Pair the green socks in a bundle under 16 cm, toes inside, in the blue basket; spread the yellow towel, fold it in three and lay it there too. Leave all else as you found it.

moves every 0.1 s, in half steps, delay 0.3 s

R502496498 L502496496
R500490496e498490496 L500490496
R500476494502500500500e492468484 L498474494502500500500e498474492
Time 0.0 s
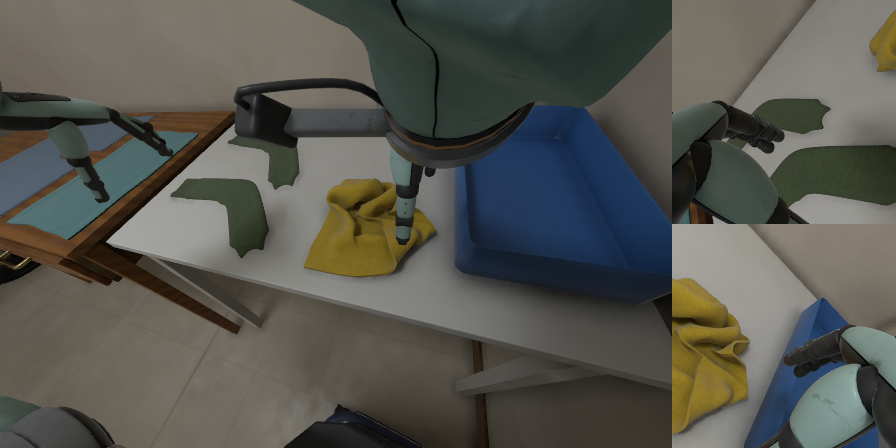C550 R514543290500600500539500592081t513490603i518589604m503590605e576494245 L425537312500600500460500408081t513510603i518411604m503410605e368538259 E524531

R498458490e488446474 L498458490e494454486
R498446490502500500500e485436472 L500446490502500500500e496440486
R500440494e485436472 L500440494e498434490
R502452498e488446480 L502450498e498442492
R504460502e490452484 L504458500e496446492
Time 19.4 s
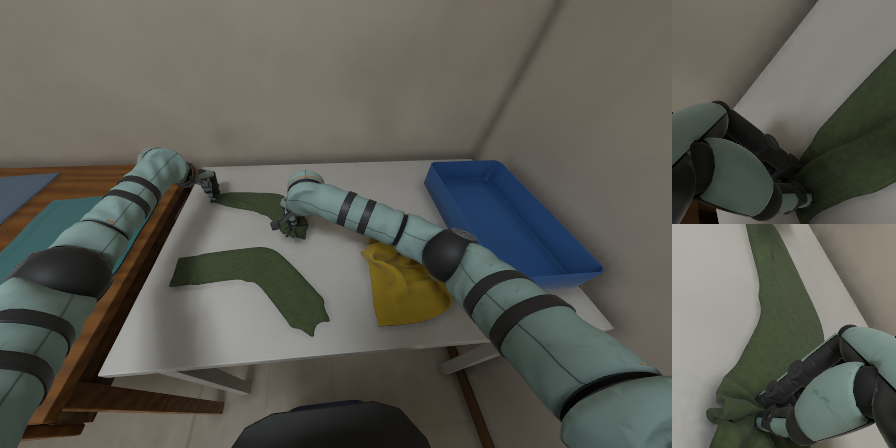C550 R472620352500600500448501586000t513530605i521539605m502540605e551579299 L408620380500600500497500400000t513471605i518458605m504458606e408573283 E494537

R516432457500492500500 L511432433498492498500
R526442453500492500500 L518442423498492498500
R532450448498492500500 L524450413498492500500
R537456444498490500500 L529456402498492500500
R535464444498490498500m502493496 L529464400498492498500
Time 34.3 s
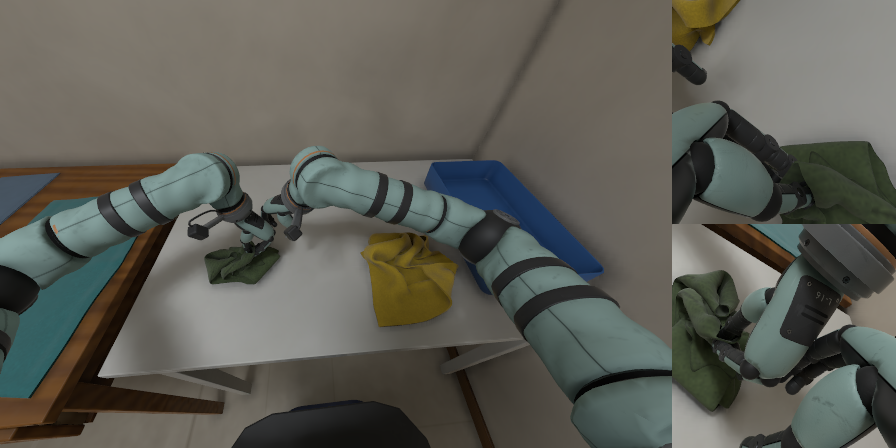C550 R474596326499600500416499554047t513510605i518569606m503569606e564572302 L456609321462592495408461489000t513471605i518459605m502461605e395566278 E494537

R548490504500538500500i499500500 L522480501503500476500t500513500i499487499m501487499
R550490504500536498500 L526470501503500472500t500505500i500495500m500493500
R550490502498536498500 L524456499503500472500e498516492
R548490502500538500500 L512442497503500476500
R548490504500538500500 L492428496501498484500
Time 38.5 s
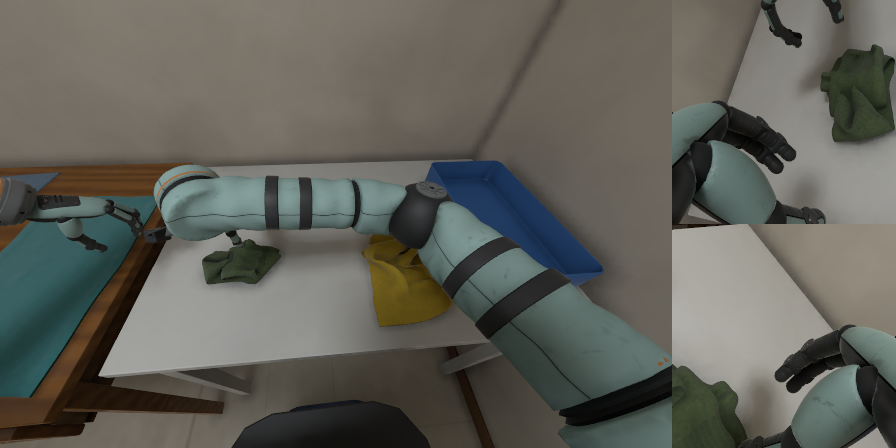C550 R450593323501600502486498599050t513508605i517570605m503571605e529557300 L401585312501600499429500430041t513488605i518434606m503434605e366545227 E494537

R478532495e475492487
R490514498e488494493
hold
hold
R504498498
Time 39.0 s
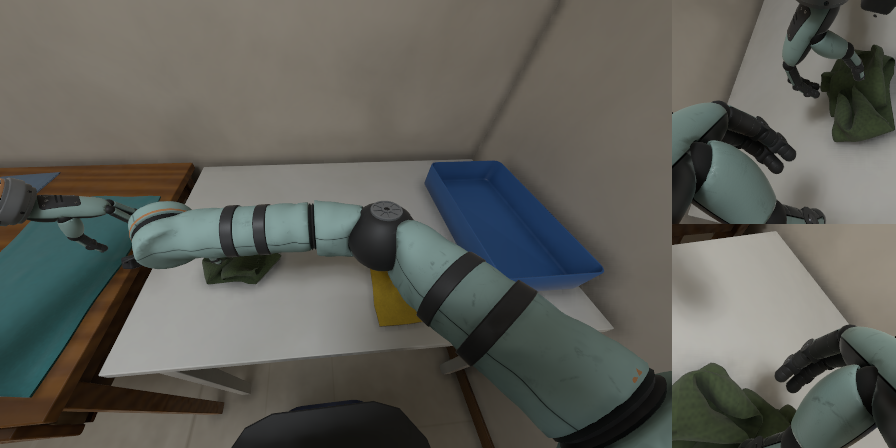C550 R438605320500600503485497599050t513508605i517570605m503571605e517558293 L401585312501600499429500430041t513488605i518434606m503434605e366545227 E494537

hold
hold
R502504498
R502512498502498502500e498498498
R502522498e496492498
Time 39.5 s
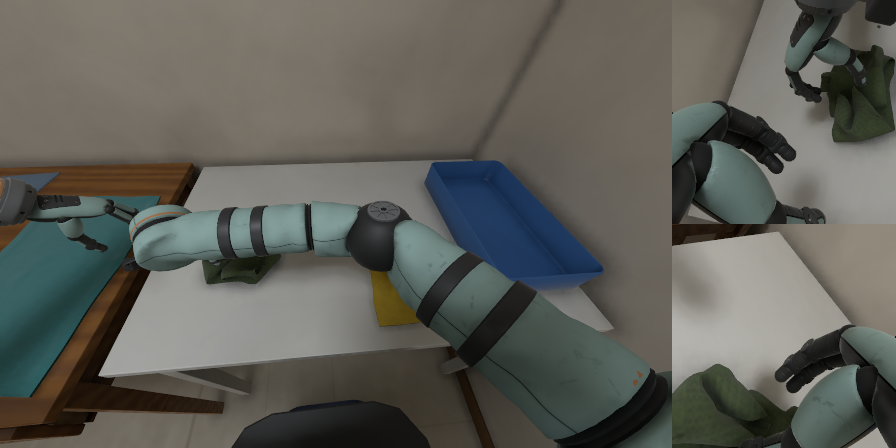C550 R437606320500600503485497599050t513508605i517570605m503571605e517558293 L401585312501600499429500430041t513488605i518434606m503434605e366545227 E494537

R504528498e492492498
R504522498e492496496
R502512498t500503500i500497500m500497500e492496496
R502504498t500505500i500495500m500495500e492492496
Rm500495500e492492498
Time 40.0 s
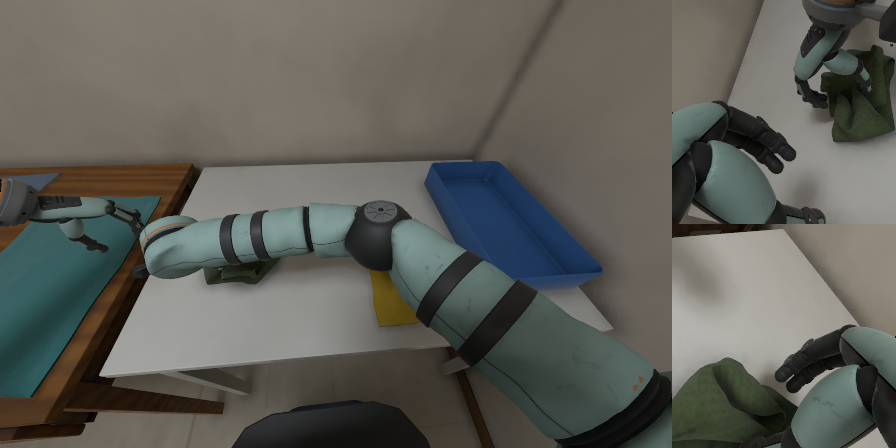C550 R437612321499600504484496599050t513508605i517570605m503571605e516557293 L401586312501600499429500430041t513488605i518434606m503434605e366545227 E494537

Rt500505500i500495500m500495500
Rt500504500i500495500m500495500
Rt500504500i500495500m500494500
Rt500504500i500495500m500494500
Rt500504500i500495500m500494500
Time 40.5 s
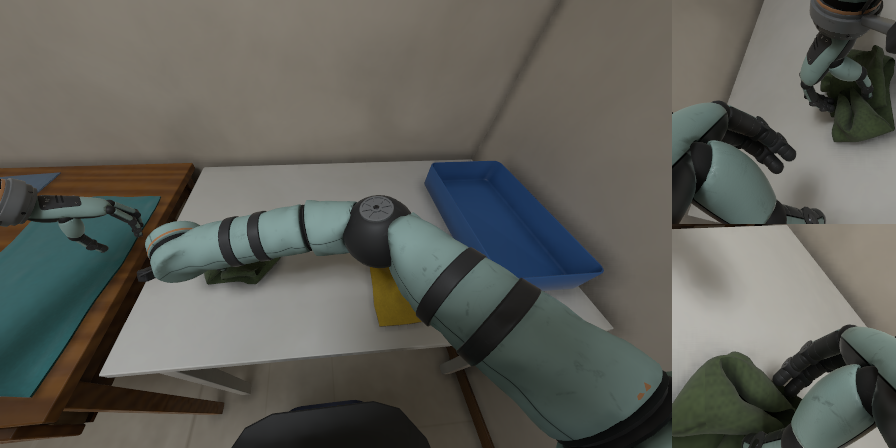C550 R437614321499600504484496599040t513512605i517565605m503566606e515555293 L401586312501600499429500430041t513488605i518434606m503434605e366545227 E494537

Rt500504500i500495500m500494500
Rt500505500i500495500m500494500
Rt500505500i500495500m500494500
Rt499505500i500495500m500494500
Rt499505500i500495500m500494500
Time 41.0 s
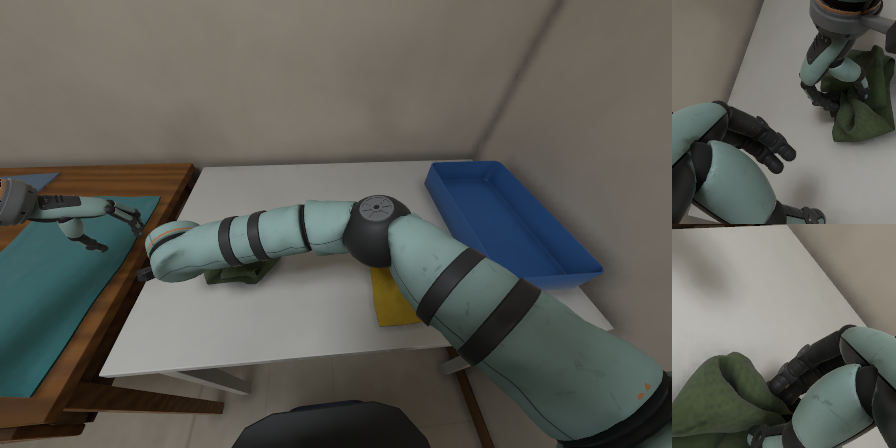C550 R437614321499600504484496599026t513518605i517557605m504557606e515555293 L401586312501600499429500430041t513488605i518434606m503434605e366545227 E494537

Rt500505500i500495500m500494500
Rt500505500i500495500m500494500
Rt500506500i500494500m500494500
Rt500506500i500494500m500494500
Rt500506499i500494499m500494499
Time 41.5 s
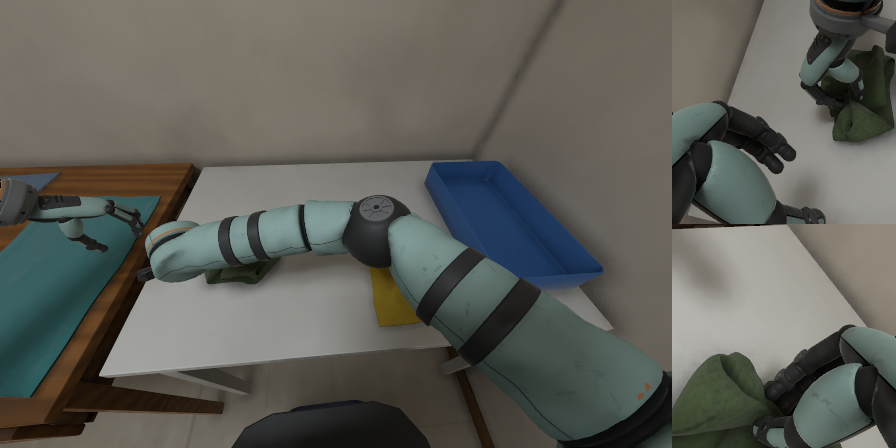C550 R437614321499600504484496599011t513525605i517550605m504548606e515555292 L401586312501600499429500430041t513488605i518434606m503434605e366545227 E494537

Rt500506500i500493499m500494499
R506494498t500508499i500493498
R512490499500498500500t501510497m500496498
R522484503500494500500t502519493i499489495m501492495
R532478506500490500500t503525490i498484493m501490494
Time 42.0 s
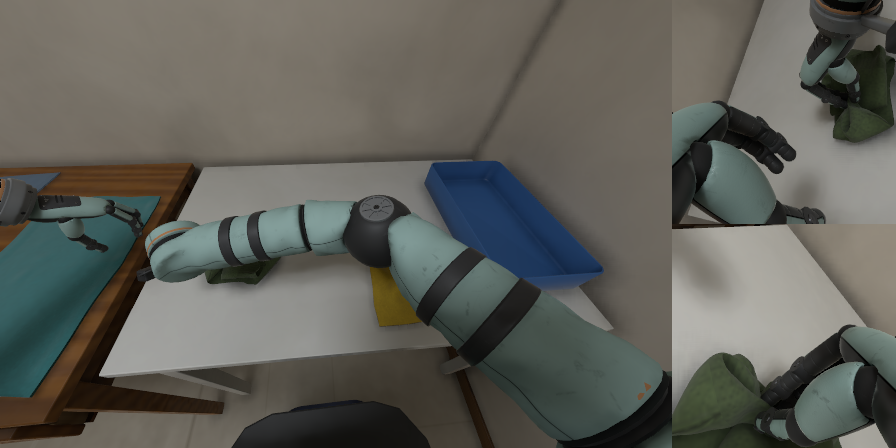C550 R437614321499600504484496599001t512529606i518544606m503541607e516555293 L401586312501600499429500430041t513488605i518434606m503434605e366545227 E494537

R540480508500488500500
R547488512500486500500t502525490
R551496514500484500500
R551500512500486498500
R539502510500490498500
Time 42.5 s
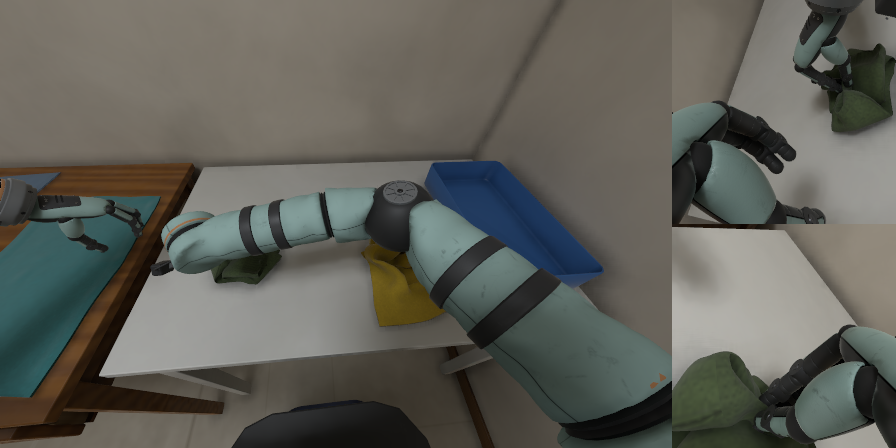C550 R443610323498600504478495597000t513529606i518542605m506541607e524553298 L401586312501600500429500430041t513488605i518434606m503434605e366545227 E494537

R526502505500492500500
R514498501
hold
hold
hold
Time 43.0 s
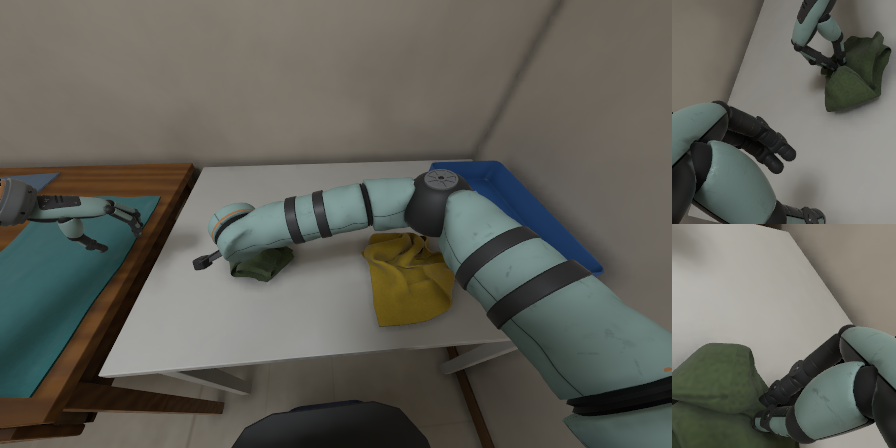C550 R454611326498600505466495594000t514529606i518541605m507541607e537553303 L401586312501600499429500430041t513488605i518434606m503434605e366545227 E494537

R502486500
R504472500
R506460502498502500500
R512456505498506500500e504470502
R526472507500512498500
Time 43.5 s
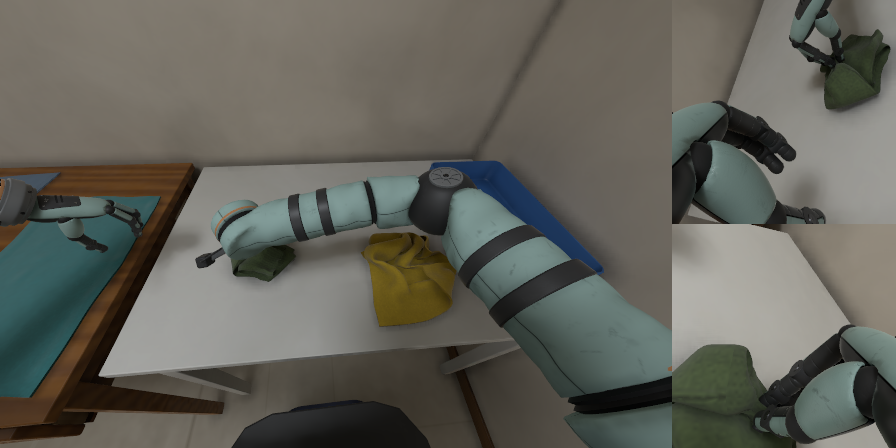C550 R455608327498600504466495594000t514529606i518541605m507541607e538551303 L401586312501600499429500430041t513488605i518434606m503434605e366545227 E494537

R536494506500518498500
R540512506500514500500
R536524504500508500500
R528524503
R518518499
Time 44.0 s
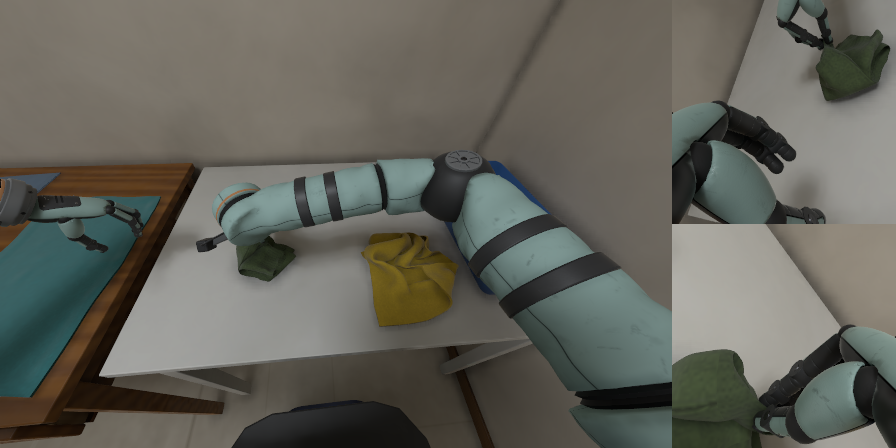C550 R460604329499600504476496597000t513529606i518541605m507541607e540547304 L401586312501600499429500430041t513488605i518434606m503434605e366545227 E494537

hold
R504500498
hold
hold
Rt502525490i498487494m497490495
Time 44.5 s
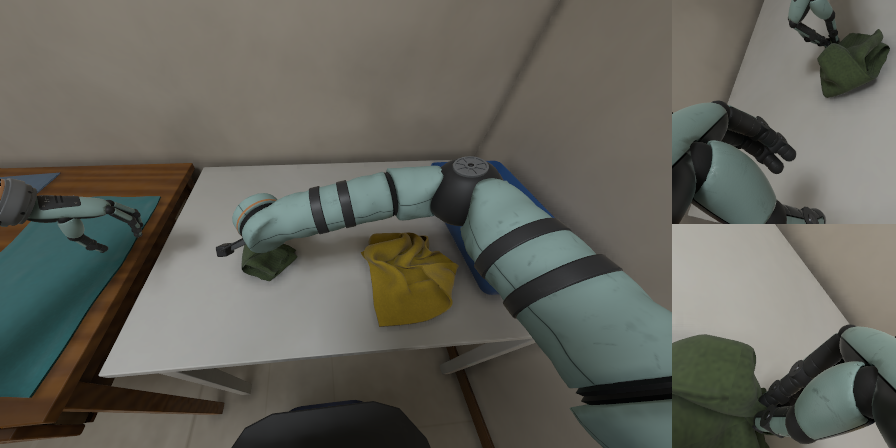C550 R465609330499600504478496597000t513529606i518541605m507541607e545549305 L401586312501600499429500430041t513488605i518434606m503434605e366545227 E494537

R504496500t501515494i499495497m497498497
Rt500497498i500515502m496512499
R504496498t499483499i500523501m497523499
Rt499479499i499521499m498524499
R504496498t499483500i499516498
R504494498t500493500
R504488496i500504500m500502500
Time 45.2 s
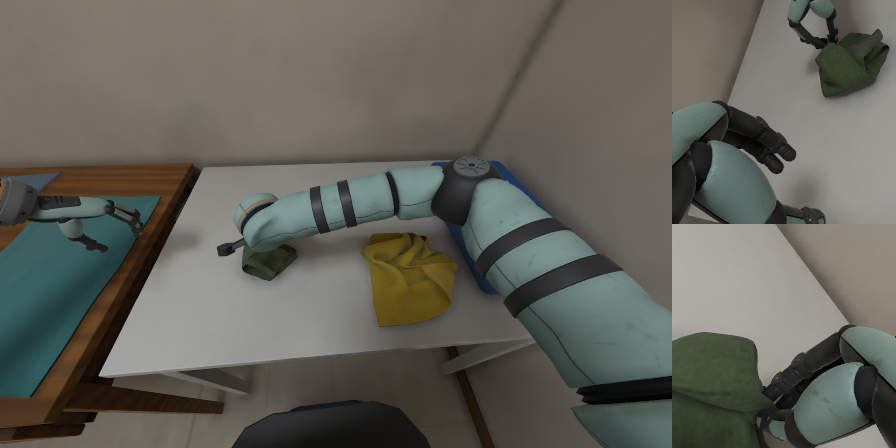C550 R466609330499600504478496597012t513527604i518552607m504551606e545549305 L401586312501600499429500430041t513488605i518434606m503434605e366545227 E494537

R500472494498502500500
R492456490
R477444485498506500500
R467440482496508500500
R469450485496508500500
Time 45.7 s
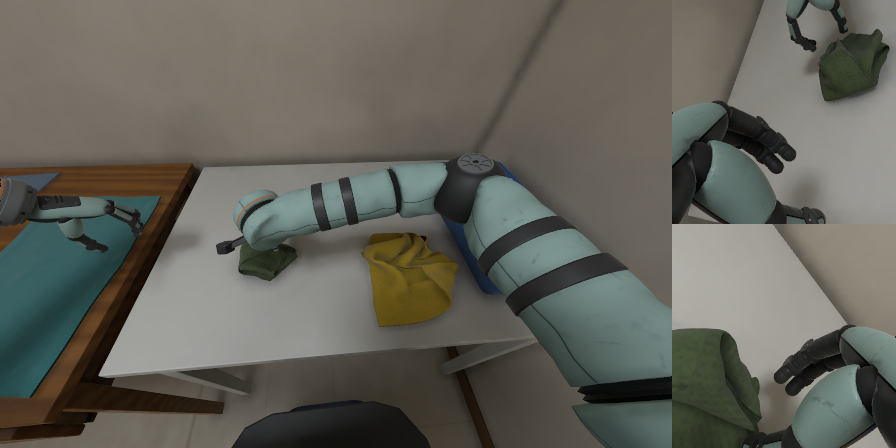C550 R466605329499600503479497598044t513511605i518568605m503568605e545546305 L401586312501600499429500430041t513488605i518434606m503434605e366545227 E494537

R479466489496506500500
R490480494
hold
R504496498
hold
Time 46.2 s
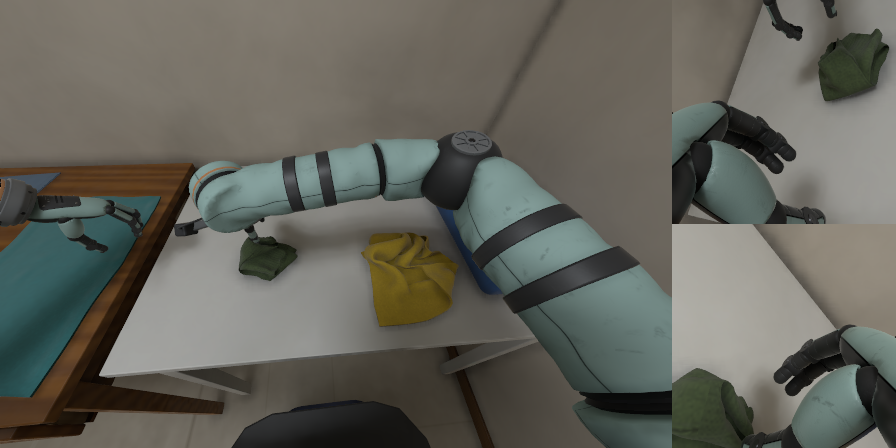C550 R459594326500600500484500599044t513511605i518568605m503568605e538540303 L401586312501600499429500430041t513488605i518434606m503434605e366545227 E494537

hold
R502496498t500495501i500507500m500503500
Rt500481499i500521496m500514498
Rt499468493i500534490m500525496
Rt499466487i500533487m500537488
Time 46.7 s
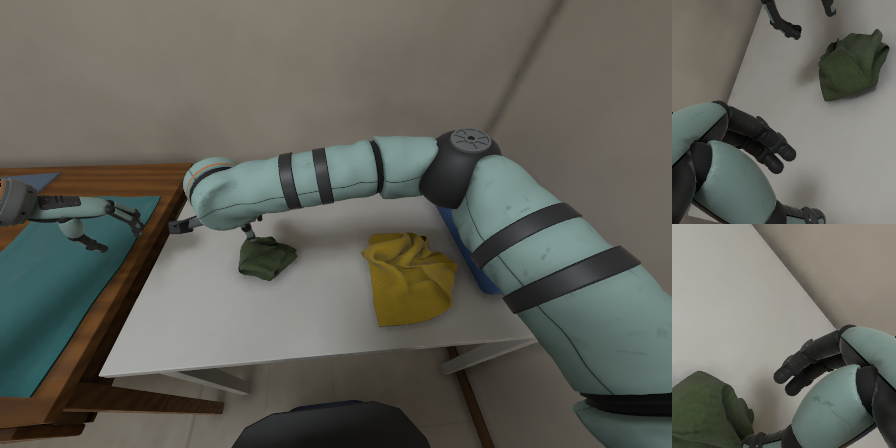C550 R458593326500600499484500599046t513510605i518569605m503568605e537539303 L401586312501600499429500430041t513488605i518434606m503434605e366545227 E494537

Rt500474485i500523487m500528489
hold
Rm500508494
hold
R502498498
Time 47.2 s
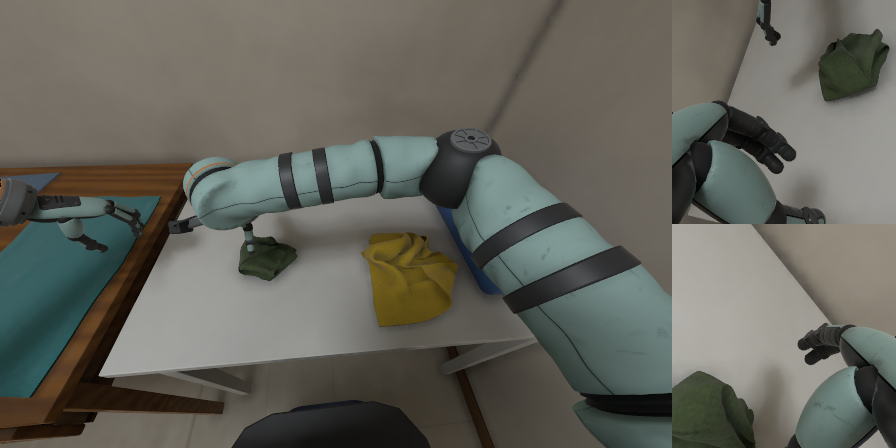C550 R458593326500600499484500599081t512472593i518607592m503605595e537539303 L401586312501600499429500430041t513488605i518434606m503434605e366545227 E494537

R500510496500502500500
R496524494
R494542492502504500500
R492554492502506500500
R492546494
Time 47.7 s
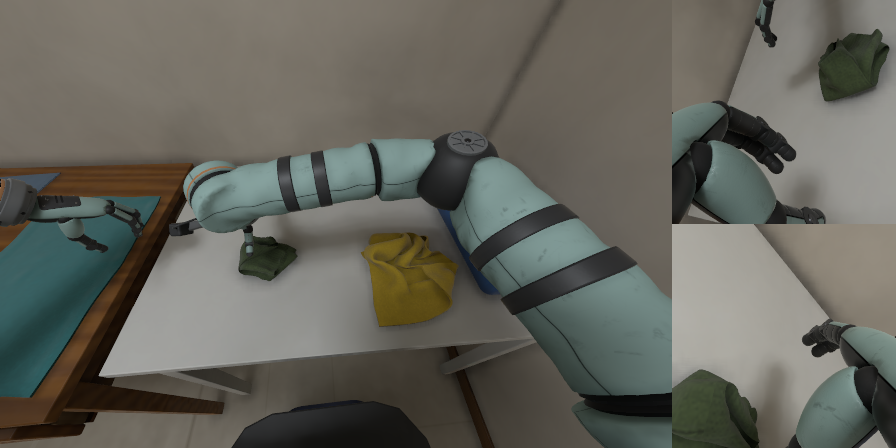C550 R458596325500600499485501599081t512469589i518610589m503611591e536541303 L401586312501600499429500430041t513488605i518434606m503434605e366545227 E494537

R496532492500502500500
R500514494
hold
hold
R502508500
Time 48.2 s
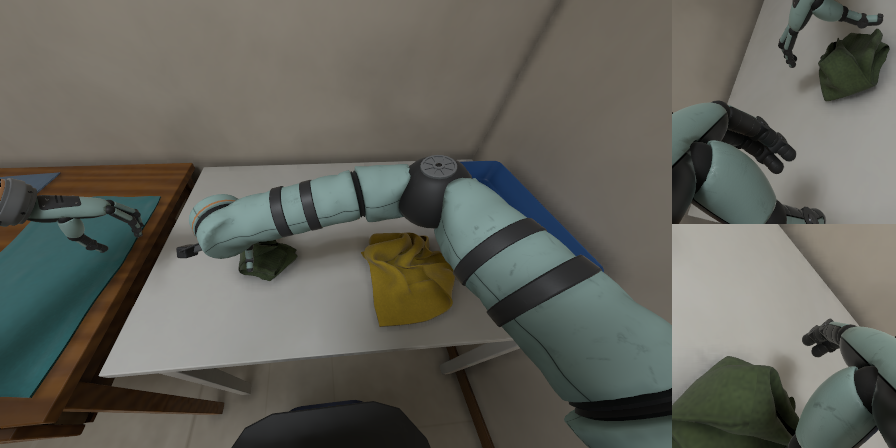C550 R456607324500600500489500599081t512469589i518610589m503611591e533547302 L401586312501600499429500430041t513488605i518434606m503434605e366545227 E494537

R502520500
R504534502
R504546502
R504552502
R502548502t500502502i500498502m500497502
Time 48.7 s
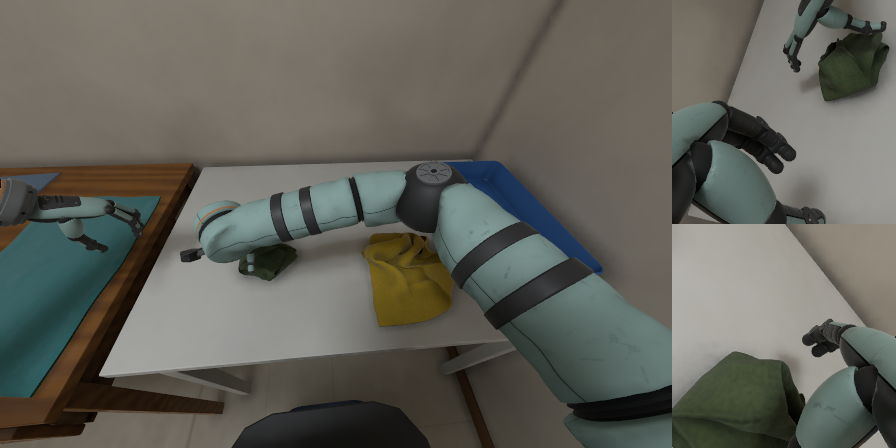C550 R456612325500600500489500599081t512469589i518610589m503611591e532551302 L401586312501600499429500430041t513488605i518434606m503434605e366545227 E494537

R502534502t500504504i500495504m500495504
R504518500t500504504e494508496
Rt500504503i500496503m500496504e496500498
R502494498i500497503m500496504
R502492498t500502501i500497503m500495504
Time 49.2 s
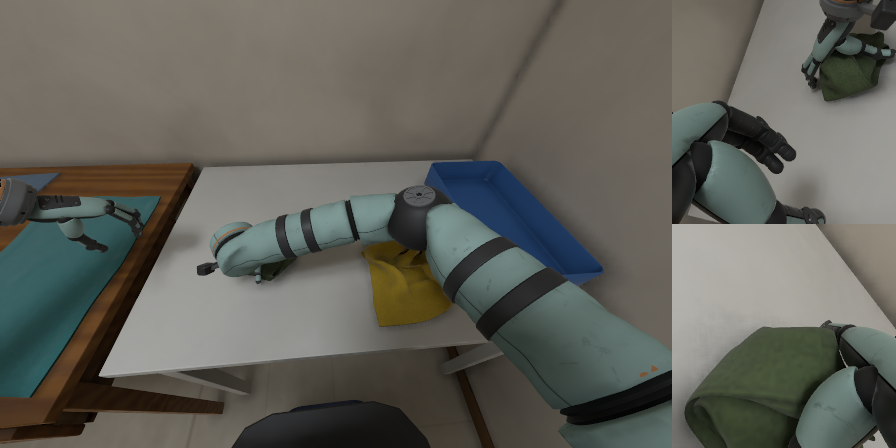C550 R456623325500600500489500599081t512471592i518607592m503607593e531558300 L401586312501600499429500430041t513488605i518434606m503434605e366545227 E494537

R502492498t500502501i500497503m500494504
R502492498t500503502i500495504m500494504
R502492498t500503502i500494503m500494503
R502492498i500493504m500494503
R502492498t500503502i500494503m500494503
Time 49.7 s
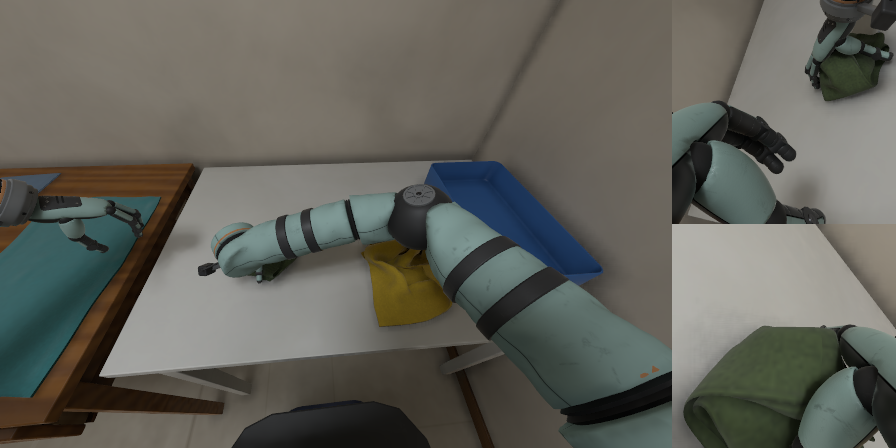C550 R456623326500600500489500599081t513475594i518602596m503601599e531557301 L401586312501600499429500430041t513488605i518434606m503434605e366545227 E494537

Rt500503502i500497502m500495503
R502494498t500504503i500497503m500496503
R502494498t500504502i500497502m500495502
R502494498t500504502i500495503m500494501
Rt500504502i500493503m500494501
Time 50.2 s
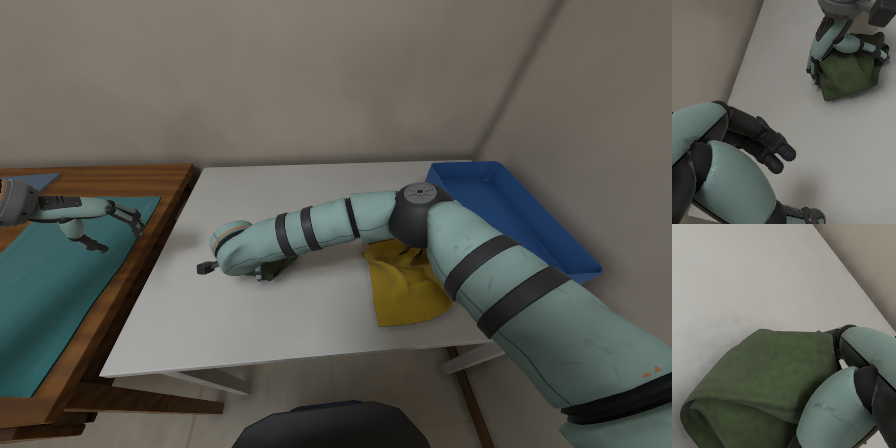C550 R456622326500600500489500599081t513480598i517594601m503594603e531556301 L401586312501600499429500430041t513488605i518434606m503434605e366545227 E494537

R502494498t500504502
Rt500503502i500495501m500494500
Rt500504502i500495500m500495500
Rt500504502i500495500m500495500
Rt500505502i500495500m500494500
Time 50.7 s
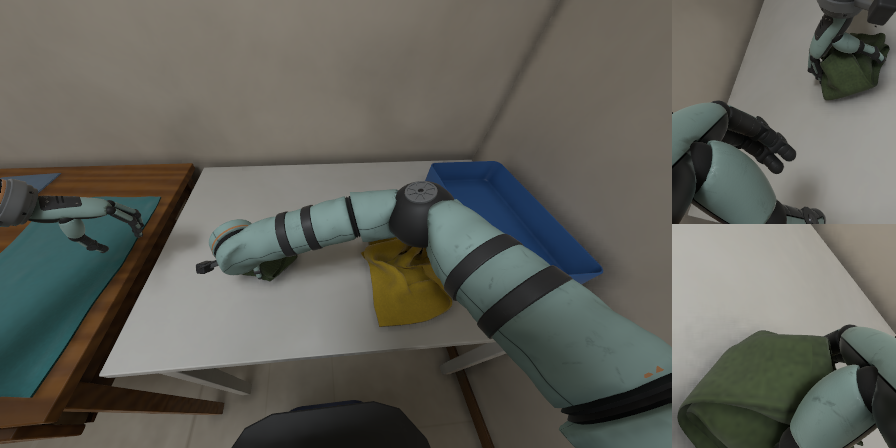C550 R456621326500600500489500599081t513486601i517586605m503586605e531556301 L401586312501600499429500430041t513488605i518434606m503434605e366545227 E494537

Ri500494500
Rt500503501i500494500m500495500
Rt500507501i500494500m500495500
R502494498t500507500i500494500m500495500
Rt500506500i501494500m500495500
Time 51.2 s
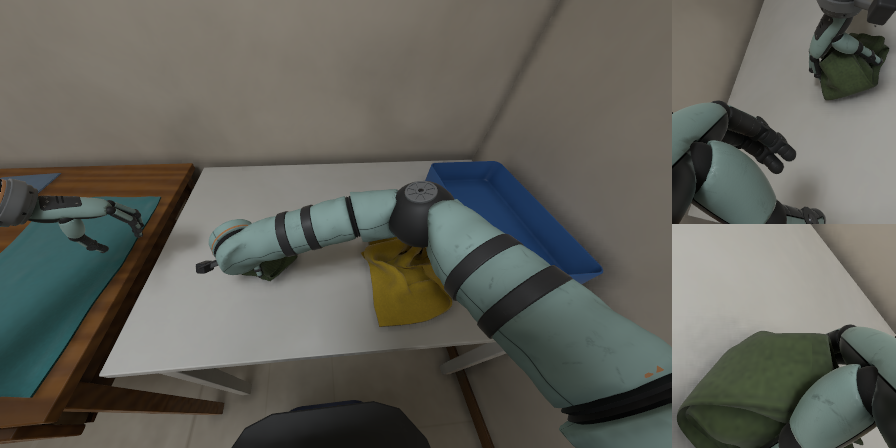C550 R456621326500600500489500599075t513491604i517579605m503578605e531556301 L401586312501600499429500430041t513488605i518434606m503434605e366545227 E494537

Rt500505500i501494500m500495500
Rt500506500i500494500m500495500
Rt500506500i500494500m500495500
Rt500506500i500495500m500495500
Rt500506500i500495500m500495500
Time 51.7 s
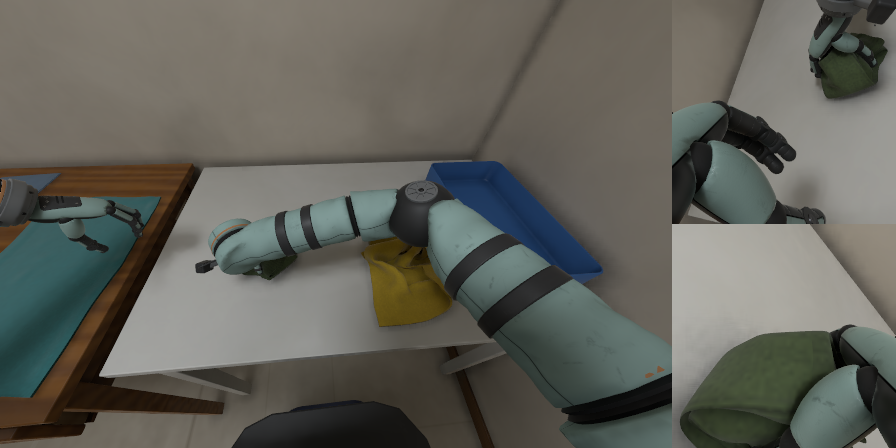C550 R456621326500600500489500599059t513499604i518570605m503571605e531556301 L401586312501600499429500430041t513488605i518434606m503434605e366545227 E494537

Rt500506500i500495500m500495500
Rt500506500i500495500m500495500
Rt500506500i500495500m500495500
R504494498t500506500i500496500m500495500
R504490498t500506500i500496500m500495500
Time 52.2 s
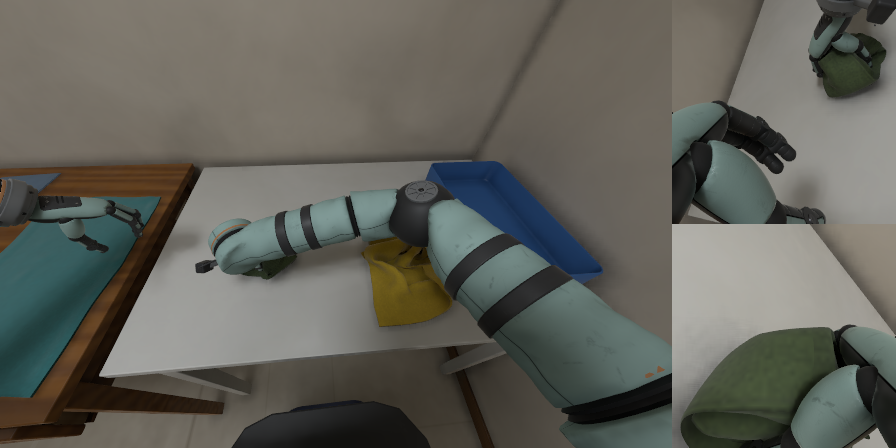C550 R456621326500600500489500599044t513507604i518563605m504564605e531556301 L401586312501600499429500430041t513488605i518434606m503434605e366545227 E494537

R502484498t500505500i500496500m500495500
R504476498t500505500i500495500m500495500
R508466500t500505500i500495500m500495500
R518452505t500505500i500495500m500495500
R530438509t500505500i500495500m500495500
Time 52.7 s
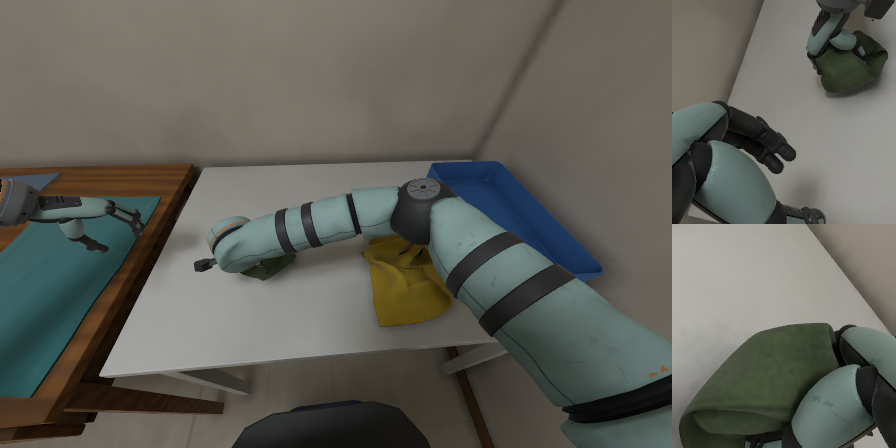C550 R456618326500600500489500599030t513514604i518557605m504557605e532554301 L401586312501600499429500430041t513488605i518434606m503434605e366545227 E494537

R541426512t500505500i500495500m500495500
R547424514t500505500i500495500m500495500
R559432517502502500500t500505500i500494500m500495500
R573444523t500505500i500494500m500494500
R587454528504500500500t500506500i500493500m500494500
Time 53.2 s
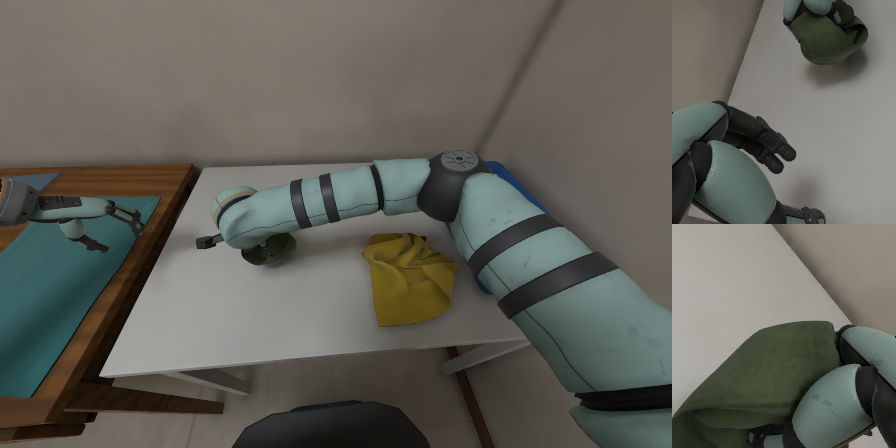C550 R463603328500600500489500599018t513519604i518551606m504550606e539546304 L401586312501600499429500430041t513488605i518434606m503434605e366545227 E494537

R598464531506500500500t500506500i500493499m500494500
R602470533506502500500t500507500i500492498m500494499
R604472533506502500500t500506499i499494498m500498499
R604476533t501514496i498490496m500496497
R604480533504500498500t502521493i498486494m501493496
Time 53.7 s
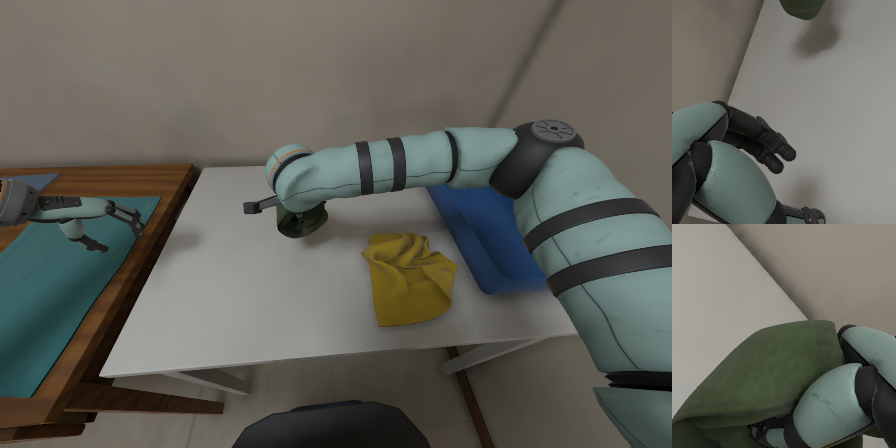C550 R485591337499600505489495599008t513523605i518545606m504543606e560538306 L401586312501600499429500430041t513488605i518434606m503434605e366545227 E494537

R604486533506502500500t502522492i498485493
R604492535506502500500e576502466
R606496533506502500500e572502463
R606498533506502500500e570506459
R606498535506500500500i498487494
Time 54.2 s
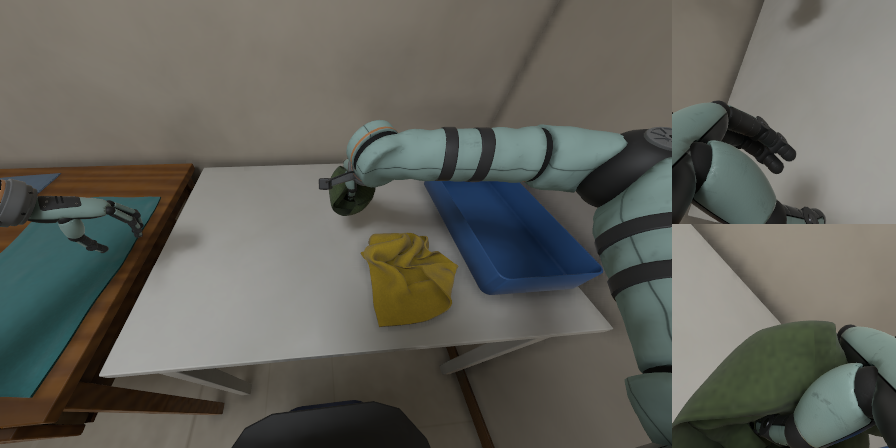C550 R515586349499599510490490599001t512527604i517541605m505540605e590537298 L401586312501600500429500430041t513488605i518434606m503434605e366545227 E494537

R606496535506500500500
R606498533506502500500
R604498533506502500500
R604496533506502500500
R604496535506502500500
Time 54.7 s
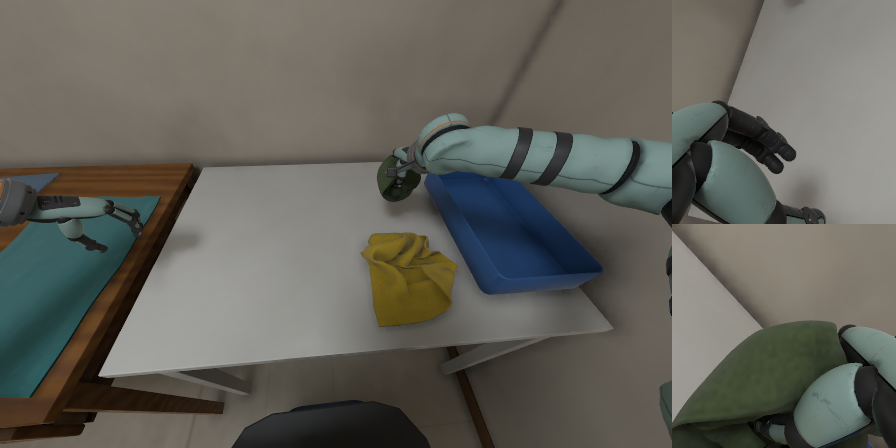C550 R541586360499599515491485598001t512527604i517541605m505540605e605538289 L401586312501600500429500430041t513488605i518434606m503434605e365545227 E494537

R604498535506500500500
R606498533506500500500e517500479
R606496533508502502500e513500483
R604496533508502502500e509506488
R602500533506502500500e502512500
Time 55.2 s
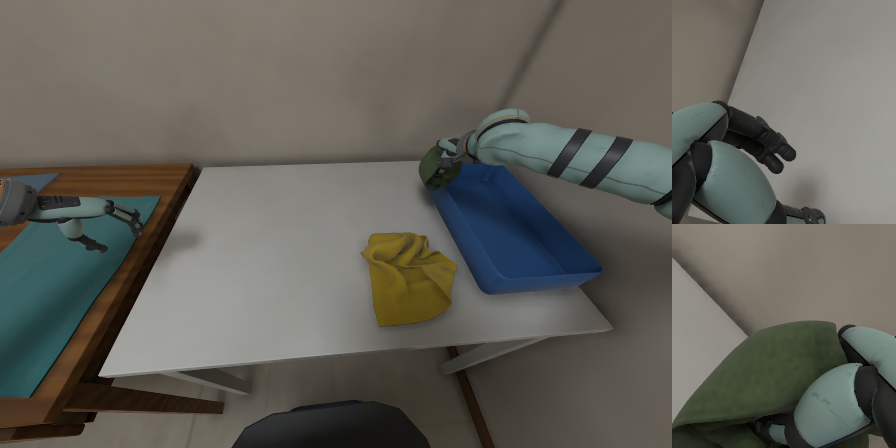C550 R570586371499598520491480598001t512527604i517541605m505541605e615539279 L401585312501600500429500430041t513488605i518434606m503434605e365545227 E494537

R600506533506500500500e496514508
R594522532e491526516
R585534528
R565534521502502498500
R543526512
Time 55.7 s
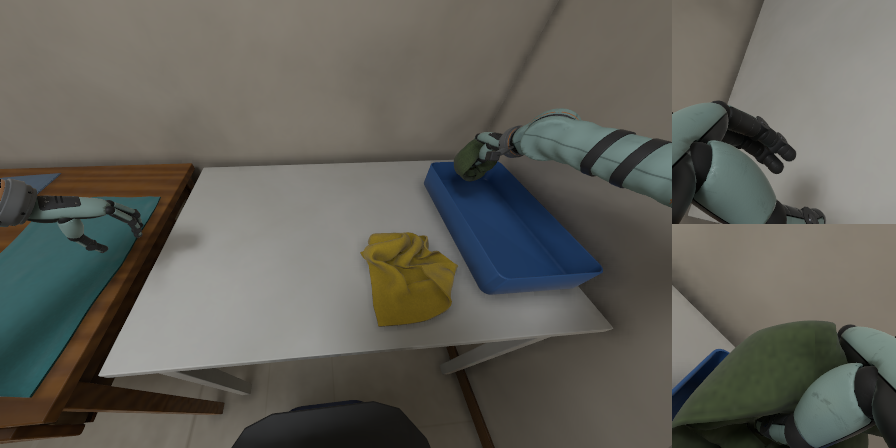C550 R600588383497597525492475596001t512528604i517541605m505541605e617542278 L401586312501600500429500430041t513488605i518434606m503434605e365545227 E494537

R520512505
hold
hold
hold
hold
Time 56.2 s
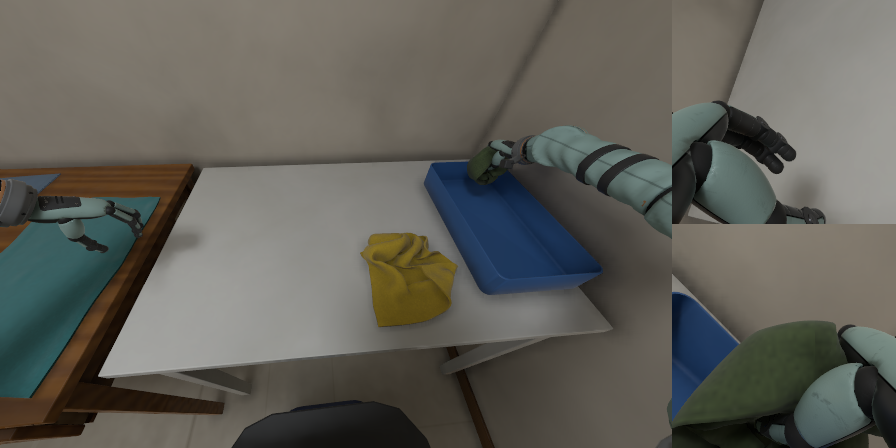C550 R611595387498597526493474596001t512528604i517541605m505541605e614548281 L401586312500600499429500430041t513488605i518434606m503434605e365545227 E494537

hold
R496496498
hold
hold
R498496498
hold
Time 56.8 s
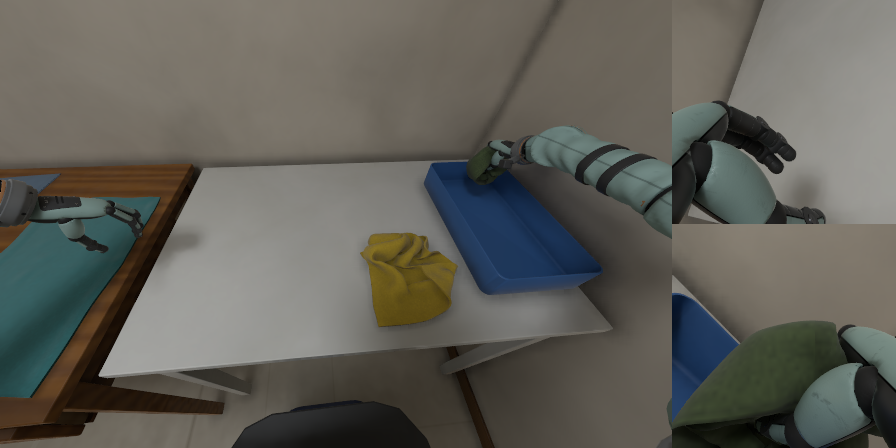C550 R610595387498597526493474596001t512528604i517541605m505541605e614548281 L401586312500600499429500430041t513488605i518434606m503434605e365545227 E494537

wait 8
R500506498
R500520502
R498536508500498500500
R499548512
R499554516
R499556518
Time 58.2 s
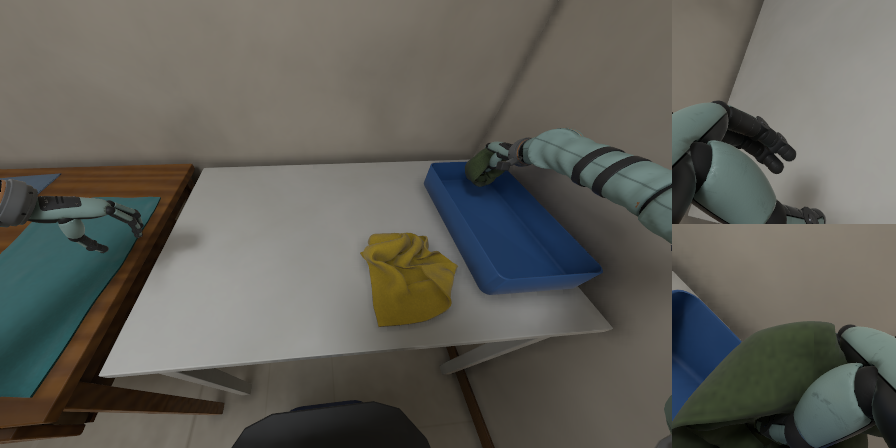C550 R610597388498597526493474596001t512528604i517541605m505541605e614550282 L401586312500600499429500430041t513488605i518434606m503434605e365545227 E494537

R499550518
R499540516
R499526512
R498516506500500500500t503519493
Rt502510497i500497499m498502500
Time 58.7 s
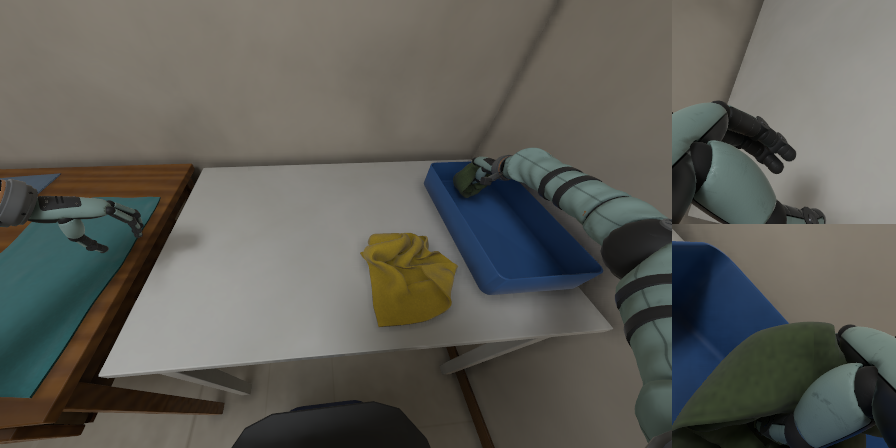C550 R609612393498597526492474596001t512528604i517541605m505541605e605561288 L401586312500600499429500430041t513488605i518434606m503434605e365545227 E494537

Rt501492501i501517502m499520502
R498494496t501479501i501528501m499530501
Rt500476500i500529499m500525500
R498494496t500478499i500525496m500517499
Rt500484498i500510498m500508499
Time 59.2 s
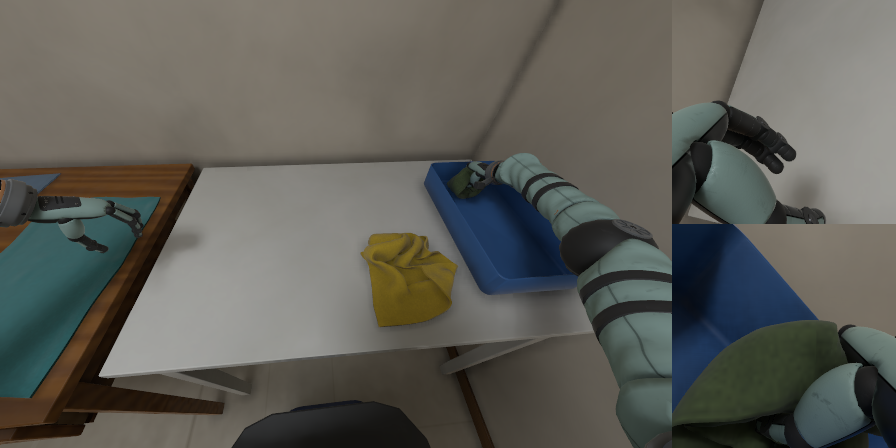C550 R609617395498597525492475596005t512527604i517545606m504545606e598565292 L401586312501600499429500430041t513488605i518434606m503434605e365545227 E494537

Rt500489498i500502500
R500496496m499504499
Rt500497499
Rt500506501i500495500m500498499
Rt500516502i500491500m500494500
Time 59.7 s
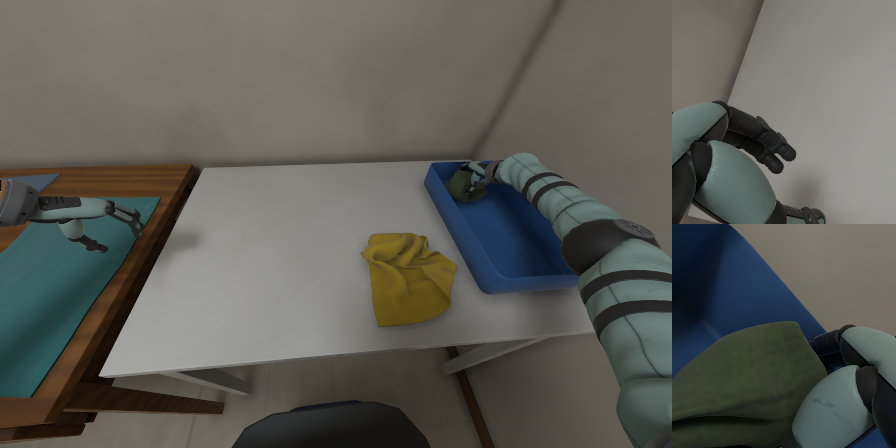C550 R609617396498597525492474596062t513499603i518575605m504572606e598565292 L401586312501600500429500430041t513488605i518434606m503434605e365545227 E494537

Rt501524501i500487499m500492499
Rt501520499i500489499m500492499
Rt501511499m500493499
Rt500504499i500495499m500492500
R500494492i500497500
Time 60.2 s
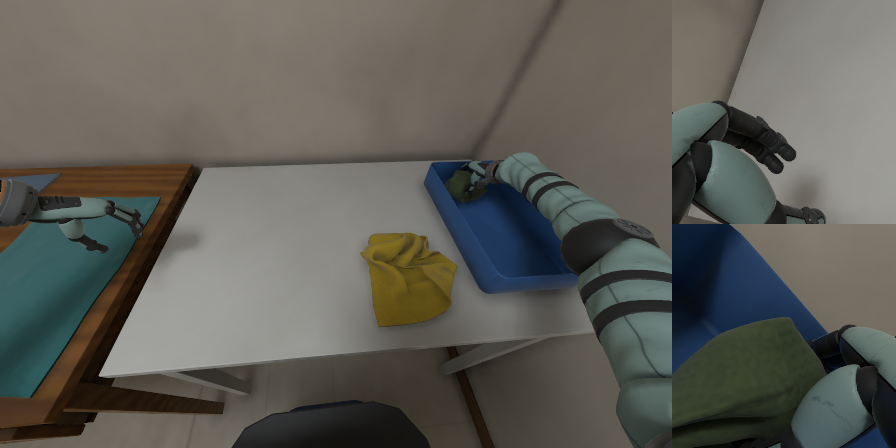C550 R609617396498597525492474596044t513510605i518566605m503568605e598565292 L401586312501600499429500430041t513488605i518434606m503434605e365545227 E494537

Rt499499500m500495501
hold
Rm500498500
Rt500499500i500499500m500498500
R498496496
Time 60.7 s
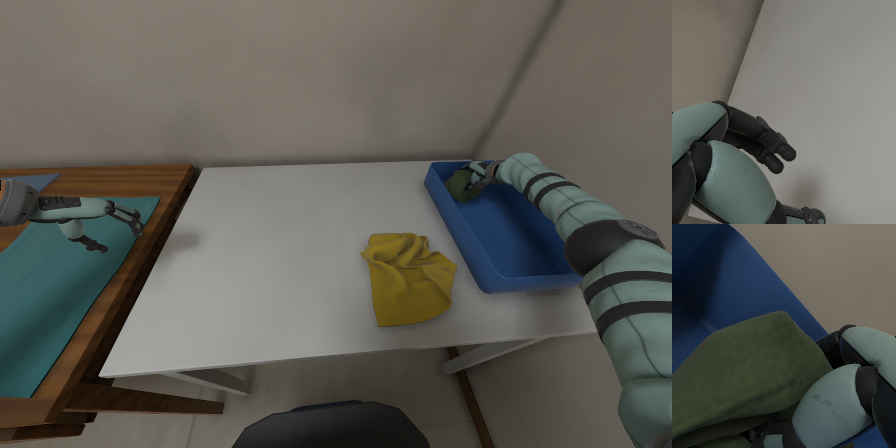C550 R609616395498597526492474596025t513520604i518558605m503557605e599565292 L401586312501600499429500430041t513488605i518434606m503434605e365545227 E494537

hold
R500488494t500499500
R500476492
R499456486
R499434482
R497418474e543442472
R492410466500496500500e542436466
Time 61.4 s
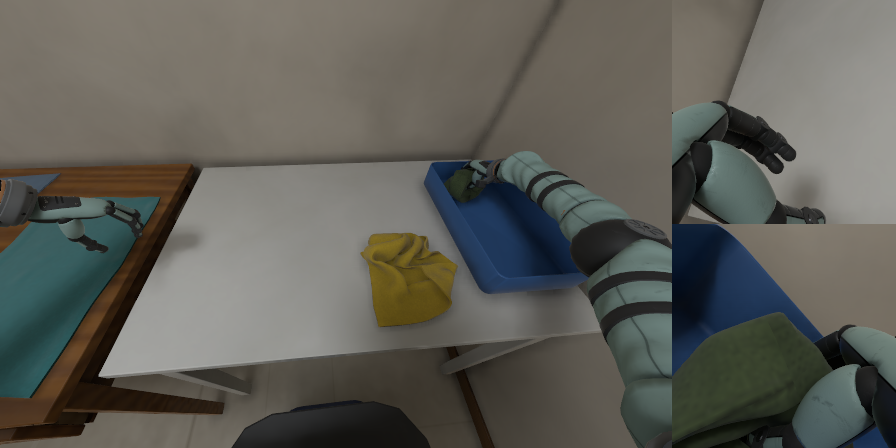C550 R609613395498597525492474596026t513518604i518558605m503555605e604562289 L401586312501600499429500430041t513488605i518434606m503434605e365545227 E494537

R482418457498490500500i500501500m500501500
R467434447498484500500t500498501i500504501m500505501
R451454438498476498500t500496500i500507500m500509500
R437474429496470496500t500496500i500507500m500509500
R428486421494466496500t500497500
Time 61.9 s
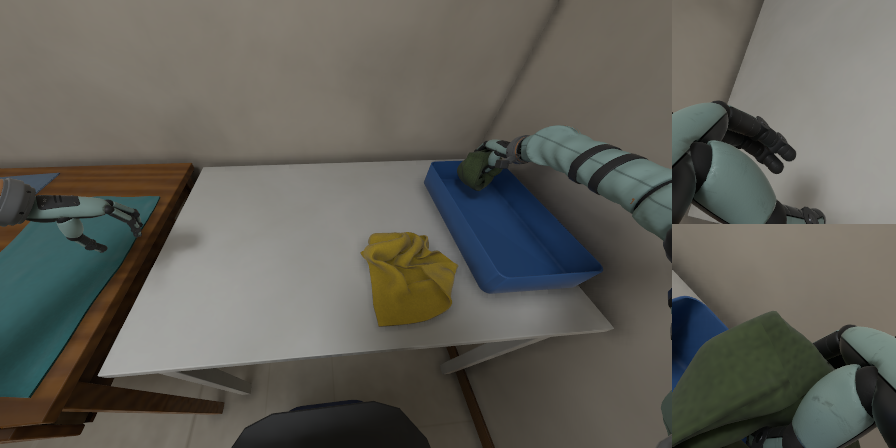C550 R607592386497597525487474596027t513518604i518558605m503556605e616546278 L401585312501600499429500430041t513488605i518434606m503434605e365545227 E494537

R424490420494462498500
R422492420494462498500
R422492420494462496500
R424494418494462496500
R424494420494462496500
